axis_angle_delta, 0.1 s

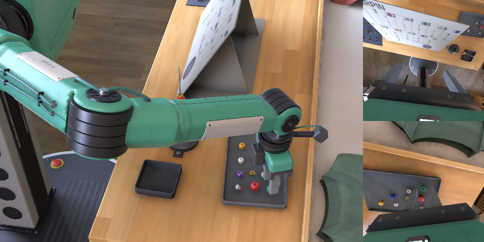R 673 -296 886, 1 0 -100, 33 -94 1, 31. L 420 80 1219, 0 0 -100, 0 -100 0, 110. Camera 652 -1160 1901, -14 70 -70, 99 16 -3

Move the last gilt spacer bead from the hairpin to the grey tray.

right position: -1.1 0.7 3.3; rotation: 0.07 -0.98 -0.20 0.1
left position: 0.0 0.0 0.0; rotation: -0.48 -0.88 0.00 0.1
